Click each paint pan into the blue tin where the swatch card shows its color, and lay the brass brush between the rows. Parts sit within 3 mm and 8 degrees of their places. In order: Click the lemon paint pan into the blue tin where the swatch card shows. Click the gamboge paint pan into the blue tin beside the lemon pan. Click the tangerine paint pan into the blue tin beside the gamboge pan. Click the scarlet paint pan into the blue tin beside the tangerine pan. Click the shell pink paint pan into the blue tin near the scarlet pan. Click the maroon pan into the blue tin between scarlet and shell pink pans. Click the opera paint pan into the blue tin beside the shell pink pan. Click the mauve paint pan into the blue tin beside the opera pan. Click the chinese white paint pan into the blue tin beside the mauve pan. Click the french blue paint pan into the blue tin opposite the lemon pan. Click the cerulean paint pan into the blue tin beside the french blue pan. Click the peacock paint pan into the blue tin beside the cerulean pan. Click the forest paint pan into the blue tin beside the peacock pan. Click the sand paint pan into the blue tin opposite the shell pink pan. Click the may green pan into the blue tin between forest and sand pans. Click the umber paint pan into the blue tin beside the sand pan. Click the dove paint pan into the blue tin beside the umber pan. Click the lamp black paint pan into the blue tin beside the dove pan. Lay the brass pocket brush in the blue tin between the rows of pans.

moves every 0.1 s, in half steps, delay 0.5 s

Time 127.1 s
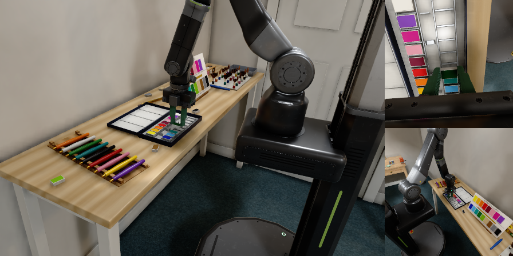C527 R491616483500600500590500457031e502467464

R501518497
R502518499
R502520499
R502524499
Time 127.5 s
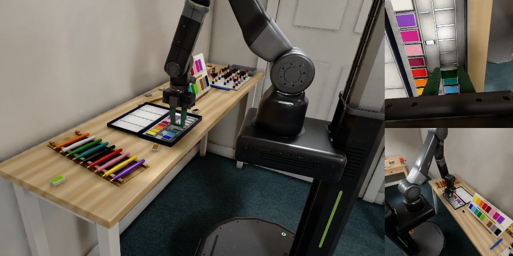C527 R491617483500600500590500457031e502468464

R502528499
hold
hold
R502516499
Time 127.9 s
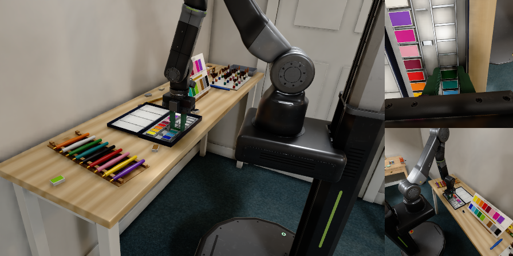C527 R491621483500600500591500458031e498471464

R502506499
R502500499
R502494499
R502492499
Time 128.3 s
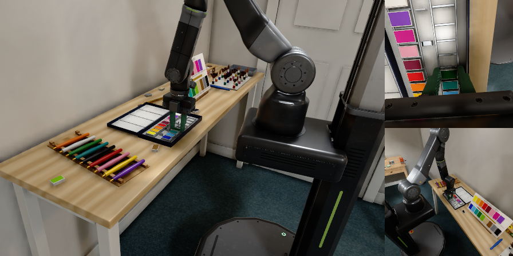C527 R491621483499600500590501457031e497472465

hold
hold
hold
R502494499500500500510
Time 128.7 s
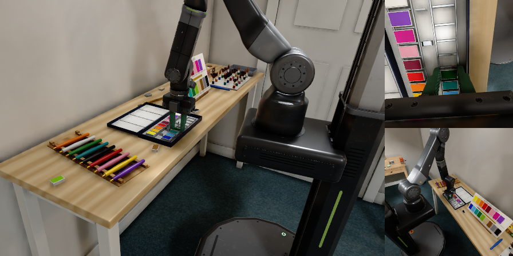C527 R491621483499600500590501457031e498472464

hold
R502496499501500502500
hold
hold
hold
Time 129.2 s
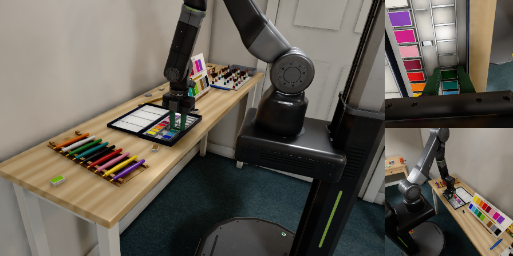C527 R491621483500600500590500457031e498471464

R498488501
R499468503
R488452521
R467448548
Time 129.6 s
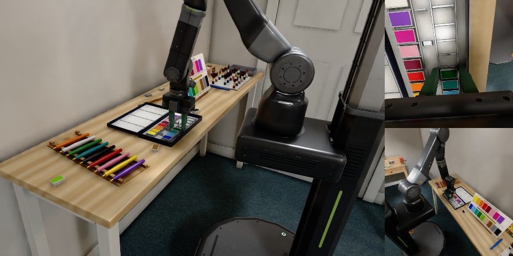C527 R492620483500600500591500458041e498471464

R445458573
R437474586
R433488590
R433496590
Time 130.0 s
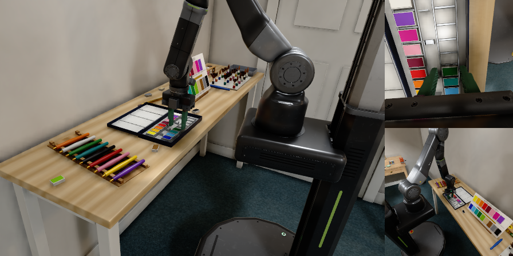C527 R491617483500600500591500457041e501468464

R436500591
R441500594
R446498598501488502500
R455498600502466501500
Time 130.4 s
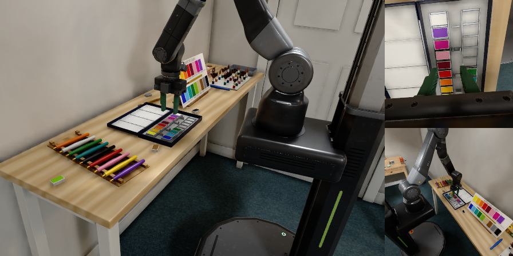C527 R481608497500600500591500457041e507465470

R465500603502450499500
R474500604502440499500
R485498607503438501500
R496498608504436501500
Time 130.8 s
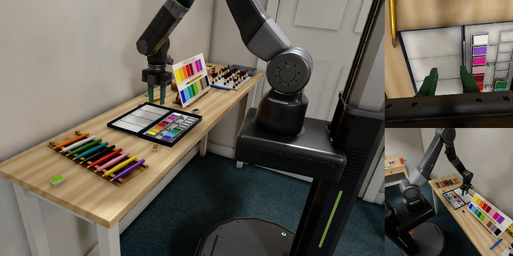C527 R467608516500600500591500458041e503472481

R506498607504436501500
R514498607503436501500
R520498607503436501500
R524500606503436501500
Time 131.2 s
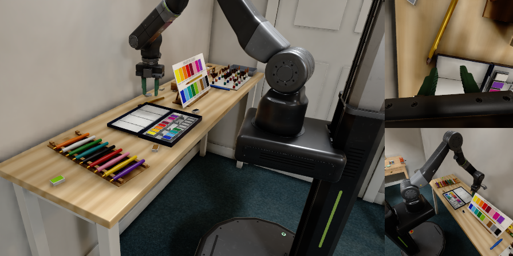C527 R459608538500600500599500489041e501481493

R525502603503436501500
R525506603503436503500
R523514595503438503500
R521524581503446501500
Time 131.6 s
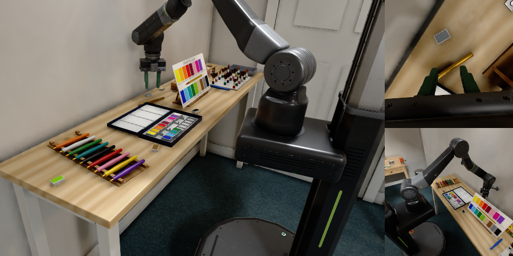C527 R459608562499600502594500535041e502489505

R515530556503458501500
R506528527503472501500
R502518508502484499500
hold
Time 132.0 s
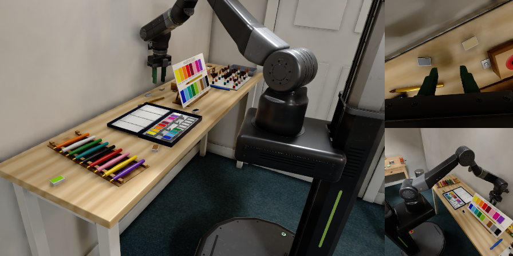C527 R464609585497600502567501574041e506499518

hold
hold
hold
hold
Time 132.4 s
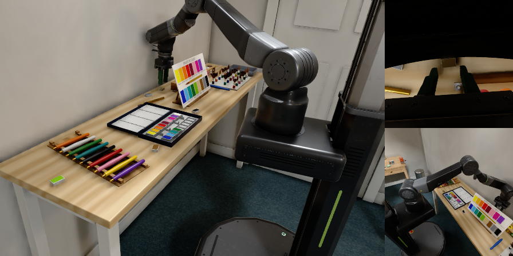C527 R467615598495600502541501591041e507510526

R501496496
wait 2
R501498497
hold
R501500497
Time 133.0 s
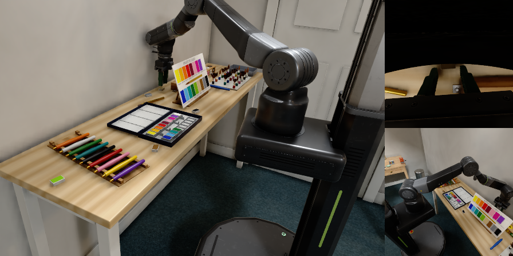C527 R467616598496600502538500592041e507511526

R499506498501500502500
R499516496
R501520496
R501520497500502500500
R501514497
R501508497
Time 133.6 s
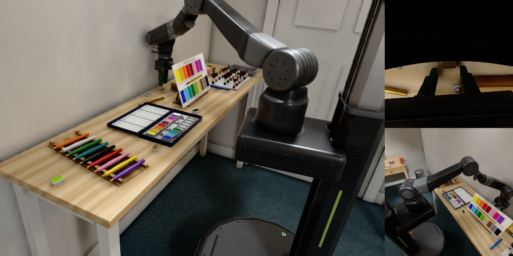C527 R467616598496600502538500592041e507510526

R501502497
hold
R502498499500500500460
hold
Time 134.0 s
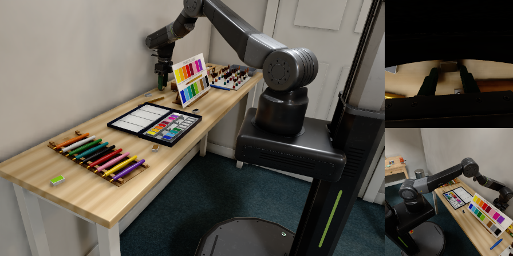C527 R467621597495600502539500592041e507513526

hold
hold
hold
hold
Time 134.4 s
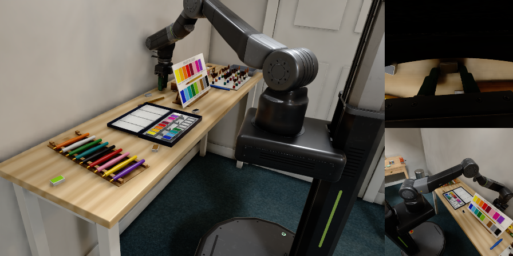C527 R467622597495600502539500592041e506513527

hold
hold
R501476497500502500500
R500452494500508500500
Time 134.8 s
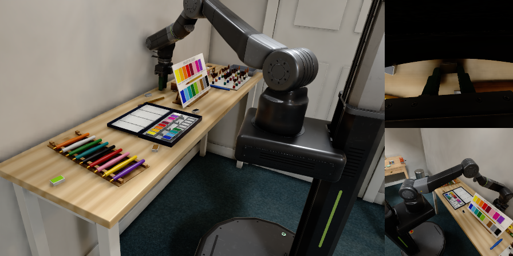C527 R467622598495600502539500592031e506514527

R495424478501520502500
R493414456500532500500
R486422429500538500500
R481448405500538500500
R479472391499538498500
R480488387499538498500
R480496387500540500500
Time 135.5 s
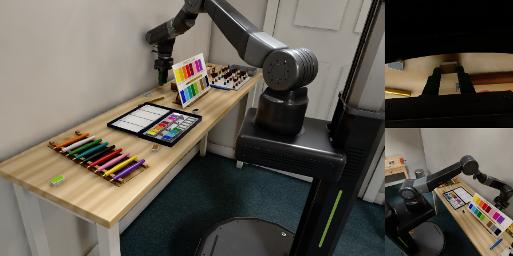C527 R466613596495600502545501589031e507507524

R484498386500540500500
R494498385498538501500
R503498386498538501500
R515496386500540500500
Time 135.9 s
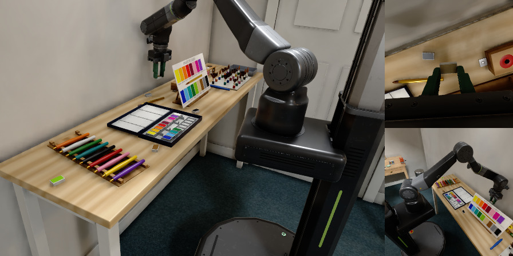C527 R463601578496600504568500573031e507490511

R527498389500540500500
R540498393500538500500
R552498396498538501500
R562498401498540501500
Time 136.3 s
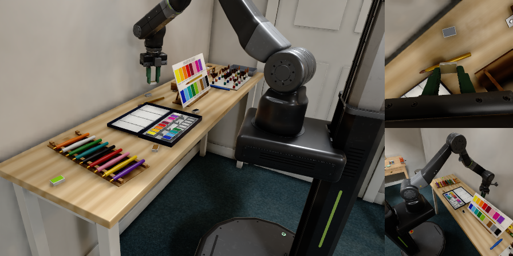C527 R459601554497600505586500550031e505480498

R570500407498540501500
R575502412499538498500
R576506414499538498500
R575518416500540500500
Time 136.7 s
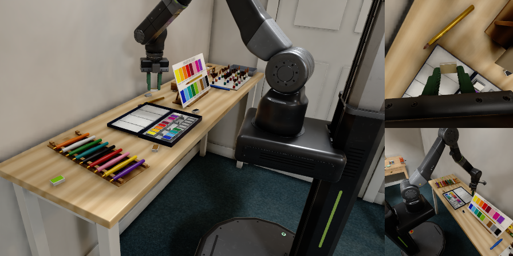C527 R465601530499600506597500524031e506471485

R570530422498540501500
R556548439498534501500
R539558457500530500500
R522552476500522500500
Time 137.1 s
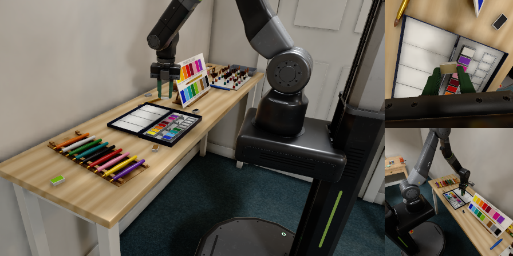C527 R479601510500600505600500495031e512463475

R508534491500514500500
R504516499
R502504499
hold
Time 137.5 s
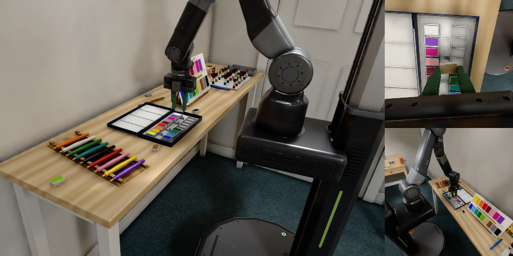C527 R493608494501600505595500468031e511462468

hold
hold
hold
R501500502
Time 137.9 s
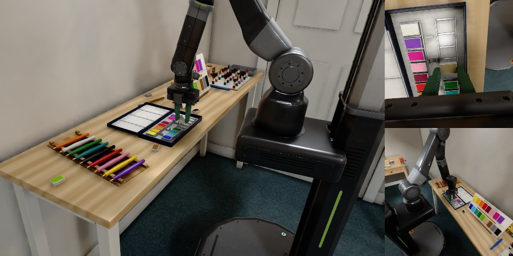C527 R496616491502600505590500457031e503468469

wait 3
R501508497
R503518497
R503520497
R502518499
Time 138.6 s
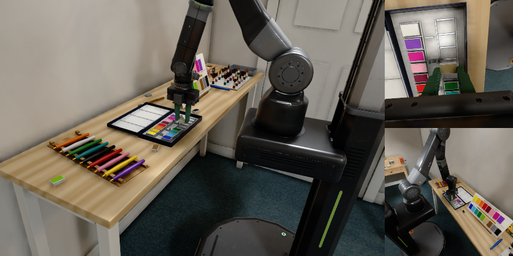C527 R495616492502600505590500457031e503468469

R502518499
R502520499
R502522499
R500526500
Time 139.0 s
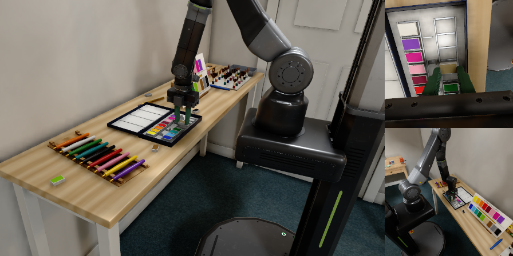C527 R496619491502600505590500457031e501470470

hold
hold
R500516500
R500506500
